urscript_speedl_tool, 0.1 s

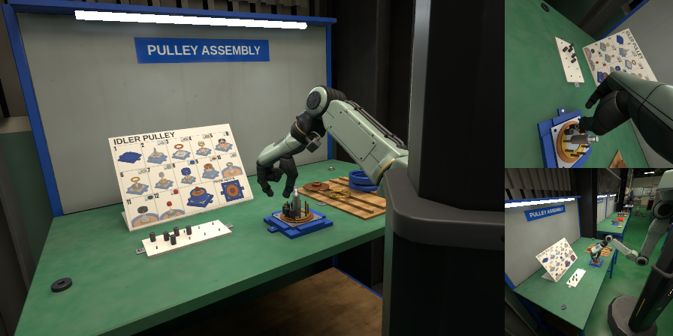R 50 251 758, 5 97 24, -93 -4 36, 11, tips 20 35 149, 21 78 150, 8 53 87, -13 49 79. Base. Camera 352, -2 23 97, 100 7 0

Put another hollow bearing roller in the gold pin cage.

speedl(in_tool([0.094, 0.213, -0.038, 0.09, -0.02, 0.27]), a=5)
rq_move(230)
set_thumb([0.000, 0.000, 0.000])
set_index([0.000, 0.000, 0.000])
set_middle([0.002, -0.003, 0.013])
set_ring([0.000, 0.000, 0.000])
set_base([0.000, 0.000, 0.00])
